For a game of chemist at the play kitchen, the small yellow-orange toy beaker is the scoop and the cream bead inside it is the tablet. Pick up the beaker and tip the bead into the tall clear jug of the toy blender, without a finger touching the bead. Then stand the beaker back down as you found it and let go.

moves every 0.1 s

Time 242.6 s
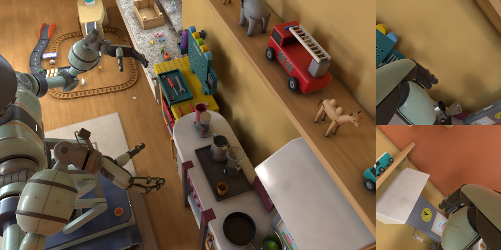C554 R477688347578536552548518414096t515488623i521606624m504606625r487607622e403693270 L445725488551525417418483445096t515512623i521394624m504394625r487393622e349777515

R499501499 L499501500
hold
Ri501500500r500489501
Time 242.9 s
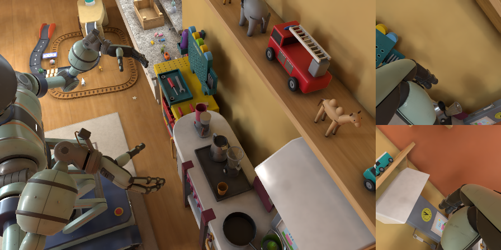C554 R477688347578536552548518414096t515488623i521606624m504606625r487606622e403693270 L445725488551525417418483445096t515512623i521394624m504394625r487393622e349777515

Ri502500500m501500500r500458494
Ri502500500m502500500r502437467
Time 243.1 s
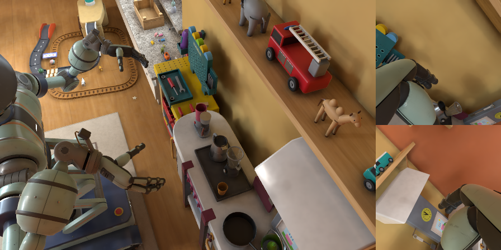C554 R477688347578536552548518414096t515488623i523605624m505606625r487575620e403693270 L445725488551525417418483445096t515512623i521394624m504394625r487393622e349777515

Rm502500500r503451448
Rr502480458
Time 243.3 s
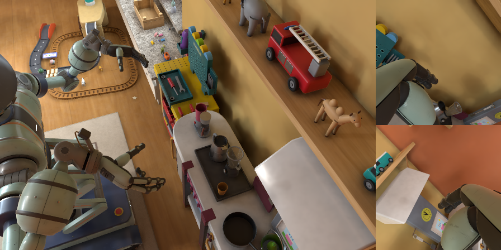C554 R477688347578536552548518414096t515488623i523605624m506606625r490540580e403693270 L445725488551525417418483445096t515512623i521394624m504394625r487393622e349777515

Rr501497480
Rr500499493
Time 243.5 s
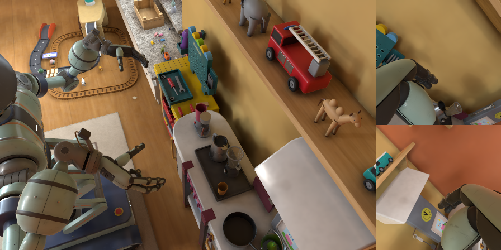C554 R477688347578536552548518414096t515488623i523606624m506606625r490540570e403693270 L445725488551525417418483445096t515512623i521394624m504394625r487393622e349777515

Ri500498501r500500495
R502507495500499500500t500504501i500493501m500496500
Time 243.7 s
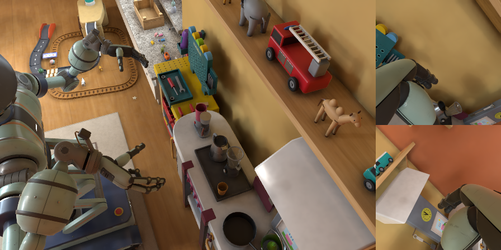C554 R477688347577536552549518414096t515488623i523604625m506606625r490540567e403693270 L445725488551525417418483445096t515512623i521394624m504394625r487393622e349777515

R507516488499497500500t500507501m500493500
R514526481498495500500t500508501i501495500m500490500
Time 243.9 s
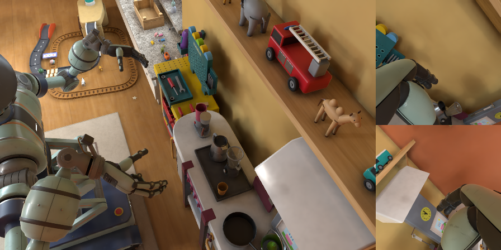C554 R479692344576537553551517416091t515493624i523598625m506601625r490540566e403699268 L445725488551525417418483445096t515512623i521394624m504394625r487393622e349777515

R519534477497493500500t500506500i501496500m500495500
R522541477497492500500t500505500i500495500m500495500
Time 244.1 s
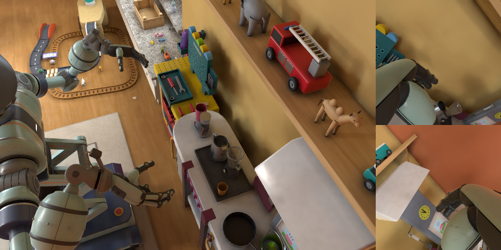C554 R484700340573539557556516418084t515497624i524596625m506597625r490540566e404712265 L445725488551525417418483445096t515512623i521394624m504394625r487393622e349777515

R524545479497492500500t500506501i500497500
R526547483496492500500t500517501i499492501m500491500r500500498
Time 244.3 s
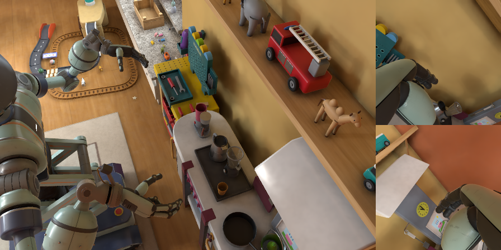C554 R489710336569540560560514421078t515501625i524593625m506594625r490540566e404728265 L445725488551525417418483445096t515512623i521394624m504394625r487393622e349777515

R526548487496492499500t500501500i500499500m500499500r501500500e493532500
R526549490497492499500i500501500m500501500r500500501e492519500
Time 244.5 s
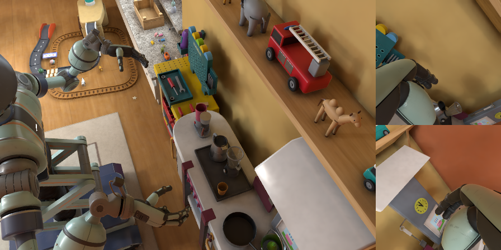C554 R495720333566542563565511425070t515506625i523591626m506592625r490540565e402739265 L445725488551525417418483445096t515512623i521394624m504394625r487393622e349777515

R525548493497492500500r500500501
R525548497496491500500 L498500499
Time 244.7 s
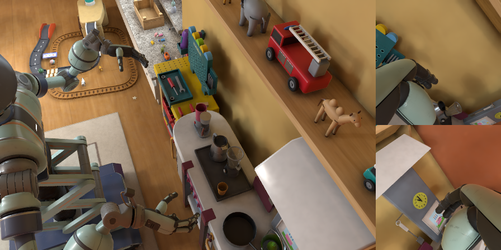C554 R501730332561544566569509429077t515501625i524593626m506593625r490540566e399744266 L445725488551525417418483445096t515512623i521394624m504394625r487393622e349777515

R525549500496491500500
R524549503497492500500
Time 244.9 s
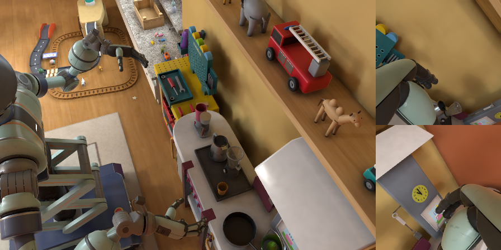C554 R506741333557546568574507433077t515501624i524593626m506594625r490540566e398746266 L445725488551525417418483445096t515512623i521394624m504394625r487393622e349777515

R523548506497492500500e515469498 L499501500
R519542506497493500500e519467500
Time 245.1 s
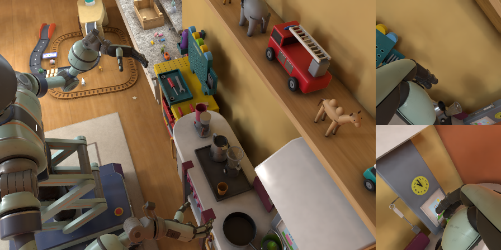C554 R512751335553548571578506438077t515501624i524593626m506594625r490540566e400743266 L445725488551525418418483445096t515512623i521394624m504394625r487393622e349777515

R514533503498495500500e519482504
R511527502498496500500e518499508
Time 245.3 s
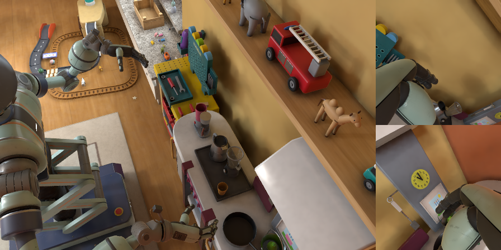C554 R515758336550548572580505440077t515501624i524593626m506594625r490540566e402741266 L445725488551525418418483445096t515512623i521394624m504394625r487393622e349777515

R510527504498496500500
R515532511497494500500
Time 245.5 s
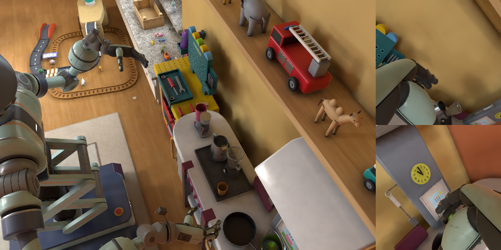C554 R518764337547550573582504443077t515501624i524593626m506594625r490540566e405742267 L445725488551525418418483445096t515512623i521394624m504394625r487393622e349777515

R519541517497493500500
R521545522497492500500
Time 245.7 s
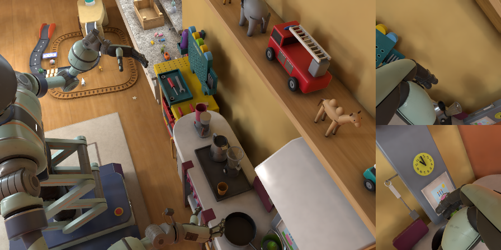C554 R521771340544552574585503447077t515501624i524593626m506594625r490540566e409749272 L445725488551525418418483445096t515512623i521394624m504394625r487393622e349777515

R520547525497492500500
R518544527497492499500
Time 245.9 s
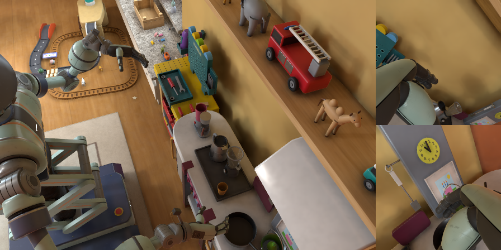C554 R526781345539554575588502452077t515501624i524593626m506594625r490540566e413756277 L445725488551525418418483445096t515512623i521394624m504394625r487393622e349777515

R516544530497492500500
R515543533497494500500
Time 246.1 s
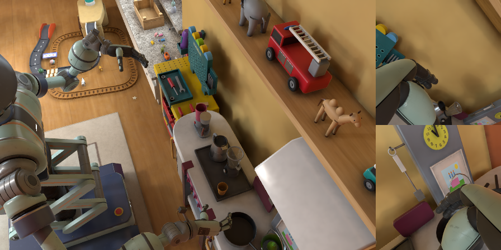C554 R530793354533556576591501459077t515501624i524593626m506594625r490540566e417762284 L445725488551525418418483445096t515512623i521394624m504394625r487393622e349777515

R513540536498495500500
R509536536499497500500
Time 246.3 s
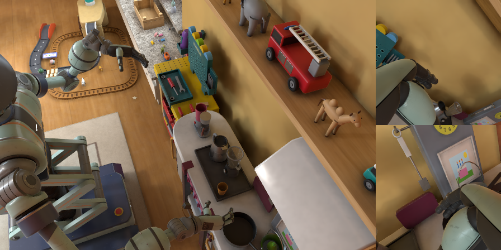C554 R533801361530557577593501463077t515501624i524593626m506594625r490540566e421767291 L445725488551525418418483445096t515512623i521394624m504394625r487393622e349777515

R506531535499499500500
R503525530
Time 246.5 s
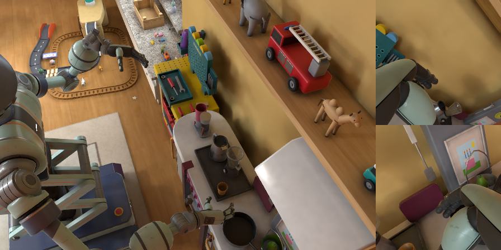C554 R534806367530557577593500463077t515501624i524593626m506594625r490540566e424771298 L445725488551525418418483445096t515512623i521394624m504394625r487393622e349777515

R501517523
R499509513
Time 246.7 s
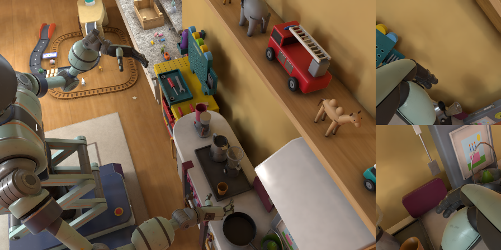C554 R535810373530557576593500463077t515501624i524593626m506594625r490540566e425774303 L445725488551525417418483445096t515512623i521394624m504394625r487393622e349777515

R499504505500500500500
hold
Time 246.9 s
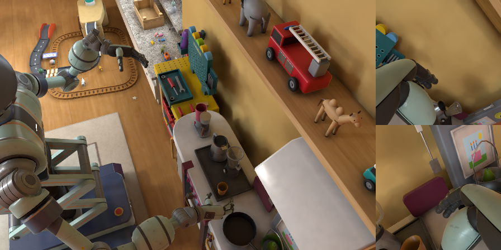C554 R535811374530557576593500463077t515501624i524593626m506594625r490540566e425775305 L445725488551525417418483445096t515512623i521394624m504394625r487393622e349777515

hold
R498500499
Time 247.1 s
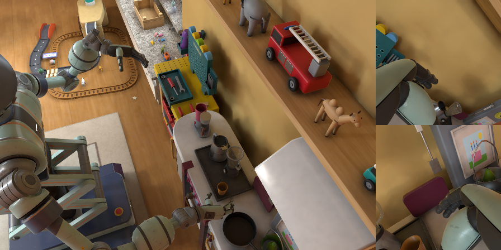C554 R535811374530557576593500463077t515501624i524593626m506594625r490540566e425775305 L445725488551525417418483445096t515512623i521394624m504394625r487393622e349777515

hold
R498502503t500503500i500499500m500497500
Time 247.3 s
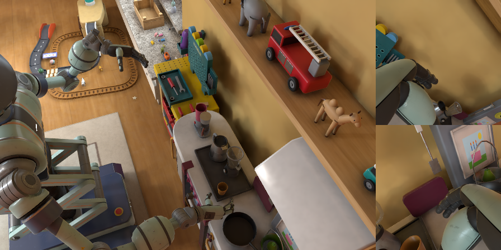C554 R535811374530557576593500463077t515501624i524593626m506594625r490540566e425775305 L445725488551525417418483445096t515512623i521394624m504394625r487393622e349777515

R499507509t500505500i500497500m500495500
R500512516m500495500
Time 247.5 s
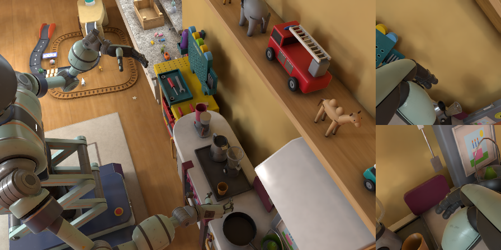C554 R535812375530557576593500463073t515503624i524592626m506591625r490540566e425776306 L445725488551525417418483445096t515512623i521394624m504394625r487393622e349777515

R501514519t500505500i500497500m500495500
R502514521t500503500i500497500
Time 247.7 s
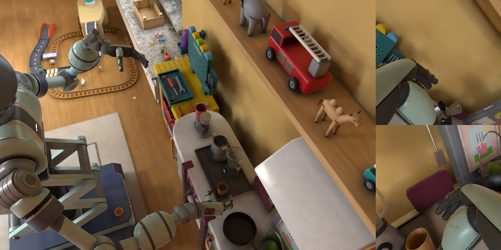C554 R536816380530557576593500463067t515507624i524589626m506587625r490540566e426778310 L445725488551525417418483445096t515512623i521394624m504394625r487393622e349777515

R503514520499500499500i500497500
R503513518i500501500
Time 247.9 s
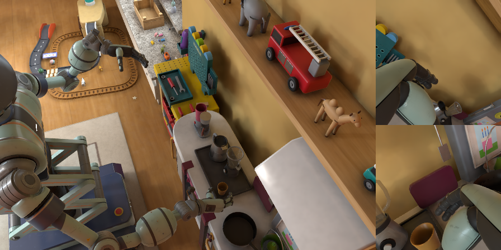C554 R537819385530558576593500464064t515508624i524588626m506586625r490540566e427780315 L445725488551525417418483445096t515512623i521394624m504394625r487393622e349777515

R502512515t500507500i500498500m500496500r500500499
R502509512t499500500m501500500r499500500
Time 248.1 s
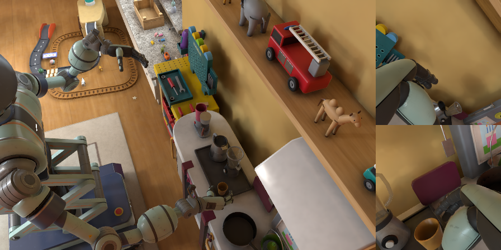C554 R538821388530558576593499464060t515511625i524587626m506584625r490540566e428781319 L445725488551525417418483445096t515512623i521394624m504394625r487393622e349777515

R501507510t500499500m500501500r500500501
R501504506t500497500r500500501
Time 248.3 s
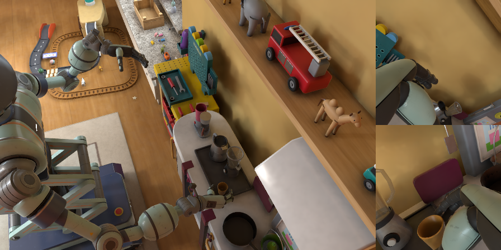C554 R538822390530558576593499464062t515509625i523586626m506586625r490540566e428781322 L445725488551525417418483445096t515512623i521394624m504394625r487393622e349777515

R500502502
hold
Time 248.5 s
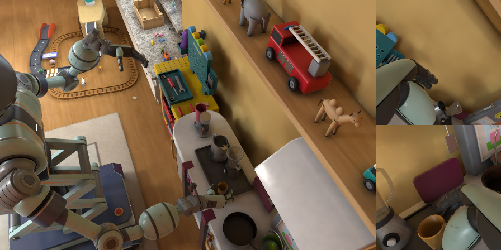C554 R538822390530558576593499463063t515508625i523586626m506586625r490540567e429781323 L445725488551525417418483445096t515512623i521394624m504394625r487393622e349777515

hold
R498500501
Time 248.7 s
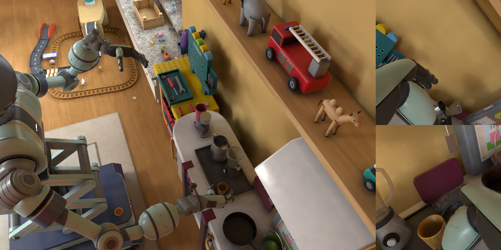C554 R538822390530558576593499463063t515508625i523586626m506586625r490540567e429781323 L445725488551525417418483445096t515512623i521394624m504394625r487393622e349777515

hold
Rt500503500i500498500m500497500
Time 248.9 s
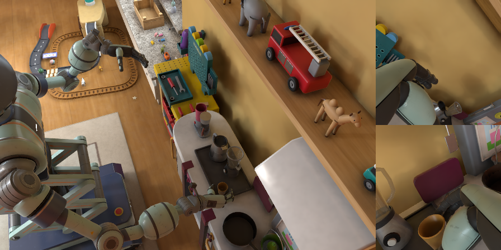C554 R538822390530558576593499463063t515508625i523586626m506586625r490540567e429781323 L445725488551525417418483445096t515512623i521394624m504394625r487393622e349777515

Rt500505500i500496500m500495500
Rm500495500
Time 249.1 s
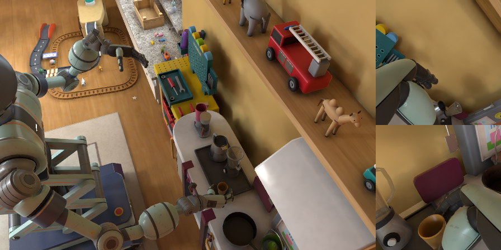C554 R538822390530558576593499463058t515511625i523584626m506583625r490540567e429781323 L445725488551525417418483445096t515512623i521394624m504394625r487393622e349777515

Rt500504500i500496500m500495500
Rt500504500i500496500m500495500
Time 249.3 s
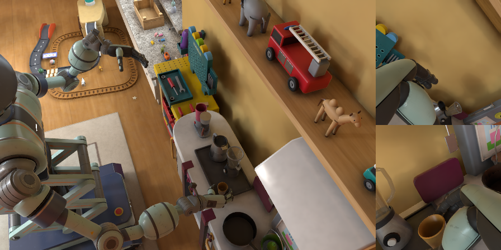C554 R538822390530558576593499463053t515513625i523582626m506580625r490540567e429781323 L445725488551525417418483445096t515512623i521394624m504394625r487393622e349777515

Rt500504500i500495500m500495500
Rt500504500i500495500m500495500
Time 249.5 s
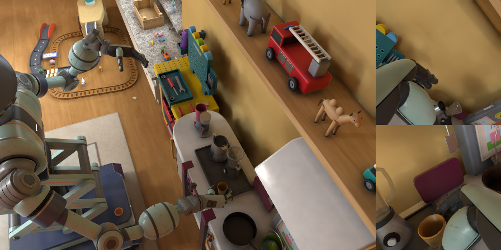C554 R538822390530558576593499463046t515516625i523578626m506576625r490540567e429781323 L445725488551525417418483445096t515512623i521394624m504394625r487393622e349777515

Rt500504500i500495500m500495500
Rt500504500i500494500m500495500
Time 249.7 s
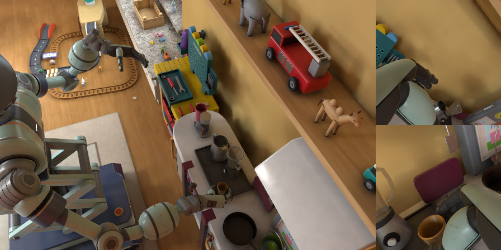C554 R538822390530558576593499463040t515518625i523575626m506573625r490540567e429781323 L445725488551525417418483445096t515512623i521394624m504394625r487393622e349777515

Rt500504500i500494500m500495500
Rt500501500i500494500m500495500
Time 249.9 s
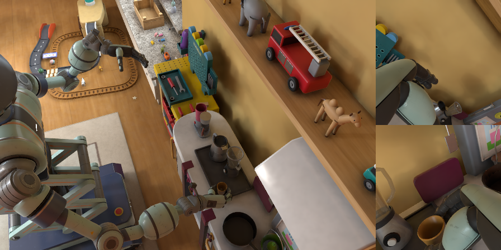C554 R538822390530558576593499463038t515519625i524573626m506571626r490540567e429781323 L445725488551525417418483445096t515512623i521394624m504394625r487393622e349777515

Ri500498500m500499500
Rt500506499i500497499m500499499r500500499
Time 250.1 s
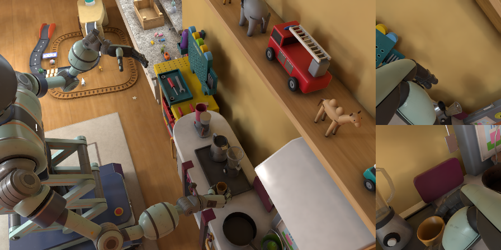C554 R538822390530558576593499463038t515518625i524571626m506569626r490540567e429781323 L445725488551525417418483445096t515512623i521394624m504394625r487393622e349777515

Rt501512498i500496499m500498499r500500497
Rm500497499
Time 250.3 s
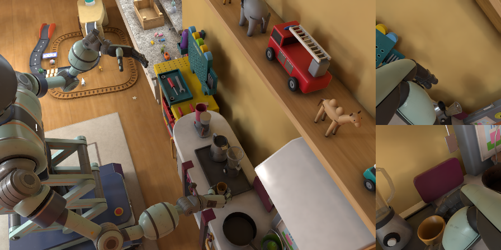C554 R538822390530558576593499463036t515520624i524572626m506570625r490540565e429781323 L445725488551525417418483445096t515512623i521394624m504394625r487393622e349777515

Ri499494499m500495499r500500497
Rr500500497
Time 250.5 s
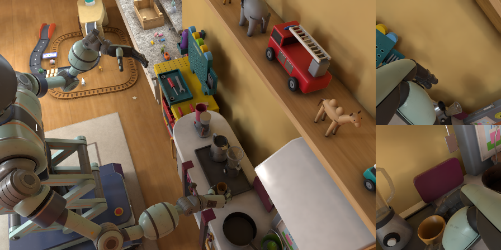C554 R538822390530558576593499463035t515520624i524571626m506570625r490540563e429781323 L445725488551525417418483445096t515512623i521394624m504394625r487393622e349777515

Rr500500497
Rr500500497
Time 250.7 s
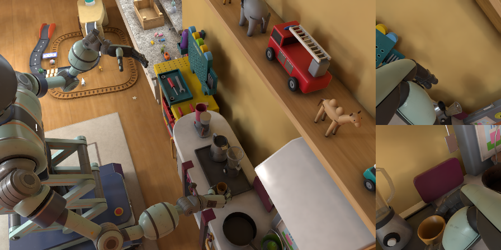C554 R538822390530558576593499463035t515520624i524571626m506570625r490540561e429781323 L445725488551525417418483445096t515512623i521394624m504394625r487393622e349777515

hold
Rr500501497
